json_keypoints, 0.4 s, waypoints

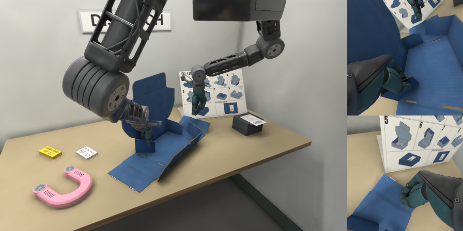R 282 -245 97, -2 46 -89, 3 -89 -46, 0, tips 15 42 124, 24 51 126, 6 51 125, -10 41 61. L 315 79 53, 1 0 -100, -53 85 -1, 0, tips 17 -41 124, 17 -52 125, 6 -45 63, -10 -43 56. Base. Camera -262 647 577, 55 -72 -43, -79 -61 0
{"right": {"points": [284.2, -300.8, 203.2, 281.6, -236.5, 101.5, 282.2, -254.2, 92.2], "thumb": [14.7, 42.1, 124.1], "index": [24.2, 50.6, 125.5], "middle": [6.5, 51.0, 124.7], "ring": [-9.8, 41.2, 60.8]}, "left": {"points": [312.9, 78.7, 173.4, 309.2, 87.2, 53.4, 319.8, 70.2, 53.5], "thumb": [17.3, -40.8, 123.8], "index": [16.8, -52.4, 124.6], "middle": [6.4, -44.8, 62.7], "ring": [-10.0, -43.3, 55.7]}, "base": [0.0, 0.0, 0.000]}

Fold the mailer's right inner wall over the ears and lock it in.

{"right": {"points": [284.2, -374.8, 171.9, 281.4, -286.1, 90.5, 282.0, -300.8, 76.9], "thumb": [14.5, 45.4, 123.1], "index": [23.8, 48.8, 124.9], "middle": [6.3, 49.5, 123.9]}, "left": {"points": [310.7, 81.1, 161.8, 306.3, 91.3, 41.9, 316.9, 74.2, 41.7], "thumb": [17.5, -61.6, 114.9], "index": [20.3, -32.9, 115.4], "middle": [6.4, -44.8, 62.6], "ring": [-10.0, -43.4, 55.7]}, "base": [-0.1, -0.2, 0.000]}
